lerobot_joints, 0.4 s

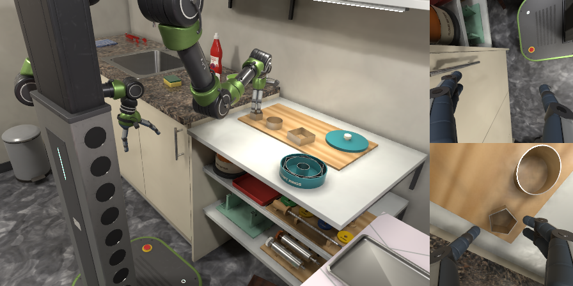R joints -11 24 82 14 -69 158, 656 -83 931, 0 0 -100, -85 -53 0, 73, tips 0 -45 145, 12 44 147, -12 44 147. L joints -17 -40 127 0 -106 0, 214 180 825, 34 -10 -94, -89 28 -35, 126, tips 0 75 145, 12 -74 147, -12 -74 147. Torso joints 683. Base. Camera -460 -886 1526, 63 59 -50, 70 -72 2
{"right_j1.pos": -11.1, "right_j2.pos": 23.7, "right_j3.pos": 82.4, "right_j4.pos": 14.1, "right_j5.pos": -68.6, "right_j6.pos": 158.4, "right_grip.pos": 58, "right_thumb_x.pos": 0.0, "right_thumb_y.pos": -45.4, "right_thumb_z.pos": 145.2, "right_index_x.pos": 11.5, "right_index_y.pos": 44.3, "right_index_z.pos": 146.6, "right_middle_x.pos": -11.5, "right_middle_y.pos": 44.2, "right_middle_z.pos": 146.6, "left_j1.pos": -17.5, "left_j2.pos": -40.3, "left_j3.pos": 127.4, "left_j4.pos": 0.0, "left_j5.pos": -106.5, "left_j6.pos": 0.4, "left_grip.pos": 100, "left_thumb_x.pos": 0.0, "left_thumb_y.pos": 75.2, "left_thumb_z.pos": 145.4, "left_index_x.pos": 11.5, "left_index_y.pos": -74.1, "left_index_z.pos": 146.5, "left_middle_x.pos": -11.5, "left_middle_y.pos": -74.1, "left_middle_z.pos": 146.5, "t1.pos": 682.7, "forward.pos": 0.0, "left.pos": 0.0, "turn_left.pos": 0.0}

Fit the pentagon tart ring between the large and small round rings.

{"right_j1.pos": -11.0, "right_j2.pos": 23.1, "right_j3.pos": 80.1, "right_j4.pos": 14.4, "right_j5.pos": -65.9, "right_j6.pos": 157.6, "right_grip.pos": 45, "right_thumb_x.pos": 0.0, "right_thumb_y.pos": -36.6, "right_thumb_z.pos": 145.2, "right_index_x.pos": 11.5, "right_index_y.pos": 35.8, "right_index_z.pos": 146.6, "right_middle_x.pos": -11.5, "right_middle_y.pos": 35.7, "right_middle_z.pos": 146.6, "left_j1.pos": -17.5, "left_j2.pos": -40.3, "left_j3.pos": 127.4, "left_j4.pos": 0.0, "left_j5.pos": -106.5, "left_j6.pos": 0.4, "left_grip.pos": 100, "left_thumb_x.pos": 0.0, "left_thumb_y.pos": 75.2, "left_thumb_z.pos": 145.4, "left_index_x.pos": 11.5, "left_index_y.pos": -74.1, "left_index_z.pos": 146.5, "left_middle_x.pos": -11.5, "left_middle_y.pos": -74.1, "left_middle_z.pos": 146.5, "t1.pos": 682.7, "forward.pos": 0.1, "left.pos": 0.0, "turn_left.pos": 0.0}
